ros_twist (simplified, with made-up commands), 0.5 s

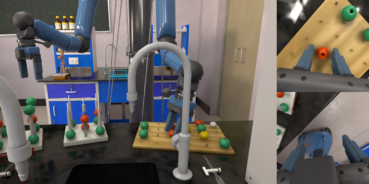R 487 -250 1002, 0 0 -100, -10 -99 0, 94. L 422 361 828, 23 -21 -95, -66 -75 0, 44. Base. Camera 1067 521 1135, -88 -40 -24, -41 91 -1

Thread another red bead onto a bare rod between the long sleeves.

right_twist: {linear: {x: 0.000, y: 0.000, z: 0.000}, angular: {x: 0.00, y: 0.00, z: 0.00}}
right_gripper: {position: 0.094}
left_twist: {linear: {x: 0.000, y: 0.000, z: -0.006}, angular: {x: 0.00, y: 0.00, z: 0.00}}
left_gripper: {position: 0.024}
cmd_vel: {linear: {x: 0.000, y: 0.000}, angular: {z: 0.000}}
